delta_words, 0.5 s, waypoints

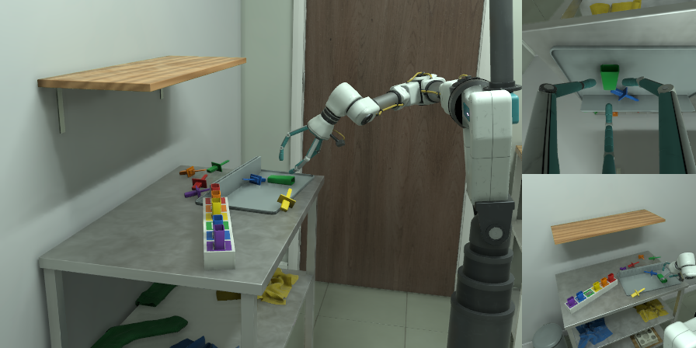R 101 497 1893, -56 80 21, -68 -30 -67, 59, tips 0 -36 199, 31 18 199, -31 17 199. Base. Camera 567, 0 27 96, 100 -1 0

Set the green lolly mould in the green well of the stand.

R left 8 down 38 away 2 open 1t500500500i500500500m500500500 B500500500
